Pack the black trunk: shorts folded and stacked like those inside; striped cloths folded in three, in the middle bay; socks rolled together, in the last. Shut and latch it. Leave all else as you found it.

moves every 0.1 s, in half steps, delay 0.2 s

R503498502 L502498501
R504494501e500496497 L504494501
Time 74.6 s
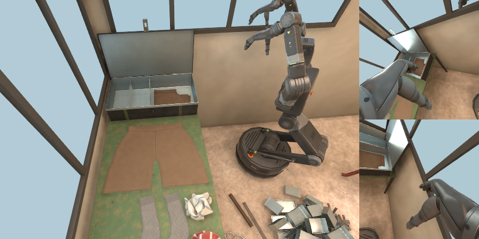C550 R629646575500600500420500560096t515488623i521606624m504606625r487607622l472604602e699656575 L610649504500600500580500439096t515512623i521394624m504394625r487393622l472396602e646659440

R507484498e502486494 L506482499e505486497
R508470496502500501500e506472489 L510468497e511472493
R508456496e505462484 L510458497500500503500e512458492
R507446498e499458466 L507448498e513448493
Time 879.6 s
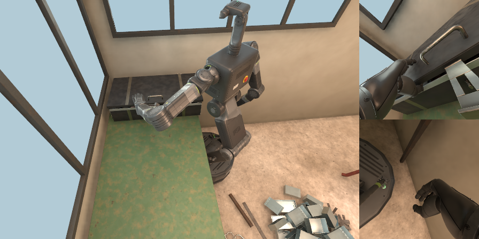C550 R612863560525596486436527572016t515531625i521562626m504562625r487562622l473565610e641742522 L430750491481593533521536409070t517456617i524373613m504368618r485373613l467385595e475674397

hold
hold
hold
hold
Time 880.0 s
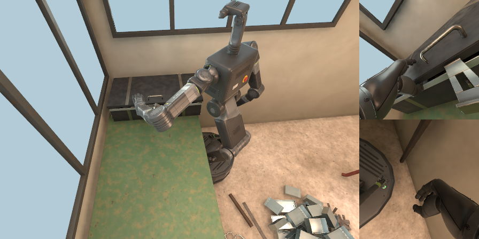C550 R612863560525596486436527572016t515531625i521562626m504562625r487562622l473565610e641742522 L430750490481592533521537409069t517455617i524373613m504368618r485373613l467385595e477675396

L500512487
L500510490
L501506493
L501502496
L501498496
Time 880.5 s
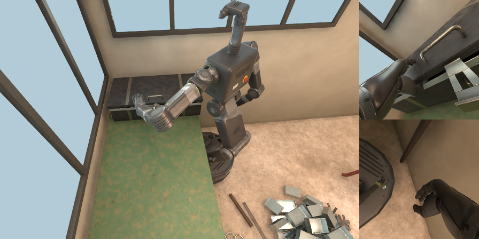C550 R612863560525596486435527571016t515531625i521562626m504562625r487562622l473565610e641742522 L430750490481592533521537410070t517455617i524373613m504368618r485373613l467385595e477675395

L501494496
L501492498
L502490501
L500490503
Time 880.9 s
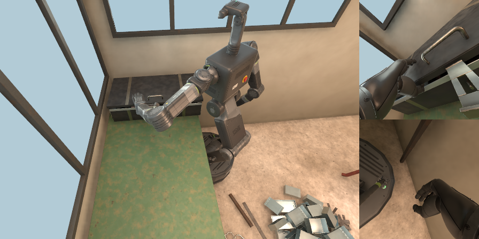C550 R612863560525596486436527571016t515531625i521562626m504562625r487562622l473564610e641742522 L430748491481592533521537409076t518462620i524373613m504368618r485373613l467385595e476673395

L500488503
L499486502
L501490498
L500492497
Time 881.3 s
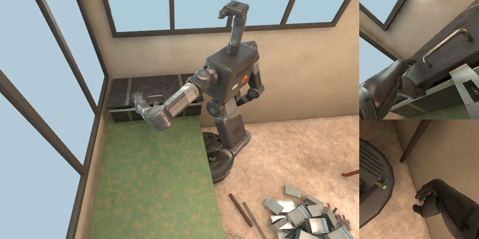C550 R612863559525596486435527571016t515531625i521562626m504562625r487562622l473565610e641742522 L430746491481592534521537410089t517475623i524373613m504368618r485373613l467385595e476672396

L499494494
L501496493
L502498488
L500496487
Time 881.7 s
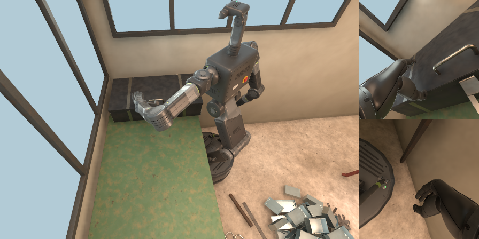C550 R612863559525596486435527571016t515531625i521562626m504562625r487562622l473564610e641742522 L430744490481593533521537409095t515481624i524373613m504368618r485373613l467385595e477671395

L502494488
L501494493
L501494496
hold
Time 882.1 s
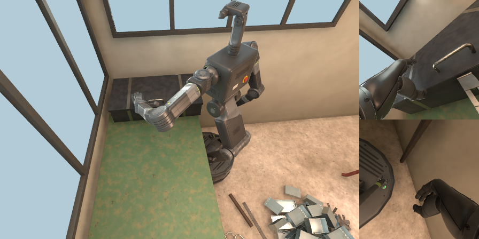C550 R612863560525596486435527571016t515531625i521562626m504562625r487562622l473564610e641742522 L430744487481593533521536409093t515479624i524373613m504368618r485373613l467385595e479671393

hold
hold
L508476499501500496500
L518454494503498492500
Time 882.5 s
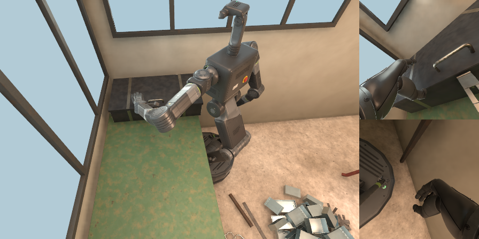C550 R612863559525596486436527571016t515531625i521562626m504562625r487562622l473564610e641742522 L430743486481593532521536409093t515479624i524373613m504368618r485373613l467385595e480670393

L523442490503496492500
L522440492503496492500
L521440493503498490500
L518446494505498491500
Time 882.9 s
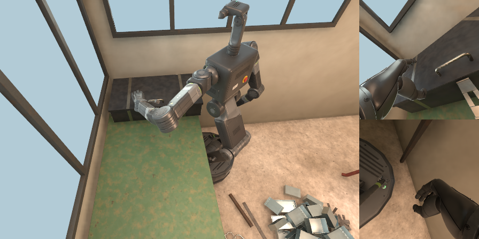C550 R612863560525596486435527571016t515531625i521562626m504562625r487562622l473565610e641742522 L433736485484593534524537410093t515479624i524373613m504368619r485373613l467385595e484667390

L512466497
L504486501
L500498503498500499500
hold
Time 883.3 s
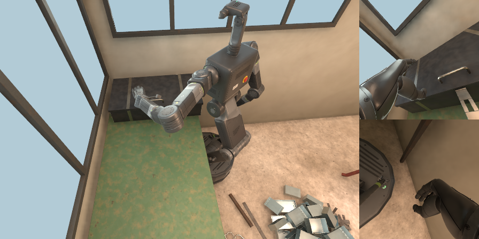C550 R612863560525596486435527571016t515531625i521562626m504562625r487562622l473565610e641742522 L437726483488593536527538412093t515479624i524373613m504368618r485373613l467385595e490663387

hold
hold
Lt504498500i500499499
Lt526488499i500494495m500496498r500499499
Lt546466487i501490491m500490494r499494496l499498498
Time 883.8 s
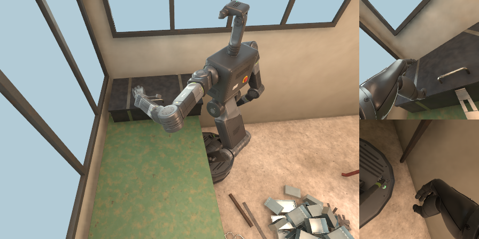C550 R612863560525596486436527571016t515531625i521562626m504562625r487562622l473565610e641742522 L437726483489593536527537411093t515479624i524373613m504368618r485373613l467385595e489662387

Lt546447470i502488488m500487491r498488491l496496495
Lt521438457i502492492m500487490r498486488l494494492
Lt494450462i502493493m500490491l495496495
Lt486472479i501496495m500493494r499494494l497496495
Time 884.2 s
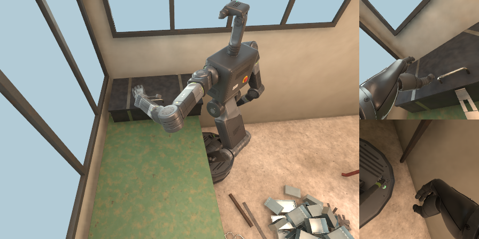C550 R612863559525596486435527571016t515531625i521562626m504562625r487562622l473565610e641742522 L437726483489593536528537411071t563447612i525364605m504359613r484366608l465383593e489662387

Lt491491495i499501501m500498498
Lt498507506i493523519m500522515r500508507l499500500
Lt494522513i490555530m500570520r502550523l501518513
L499498504t483535511i493581522m501598486r505591503l510561514
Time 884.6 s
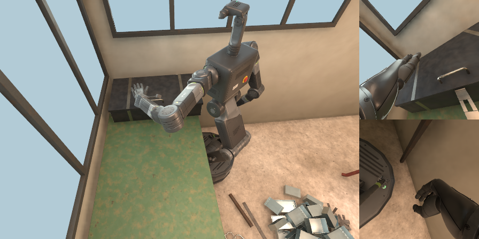C550 R612863559525596486435527571016t515531625i521562626m504562625r487562622l473565610e641742522 L437726483489593536528537411031t560398575i526358598m504348604r483355598l460378586e489662387

Lt470542500i498570506m502577457r507587462l516578484
Lt473535493i501538497m501534458r505548451l513556460
Lt482523495r502512470l509520464
Lt491508496i500503499m501502493
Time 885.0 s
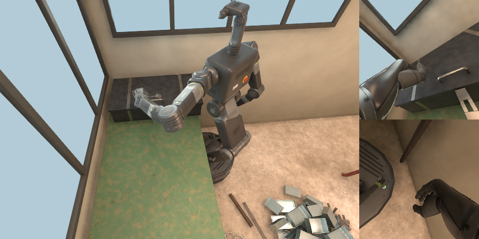C550 R612863560525596486436527571016t515531625i521562626m504562625r487562622l473565610e641742522 L437726483489593536528537411000t541432588i517438628m505450598r488448601l468442597e489662387

Lt494502497m501500495r500500494l501500495
L499500502t498501498
L497504498498496499500t499501498
L493512489496490499500t499500498e509502495
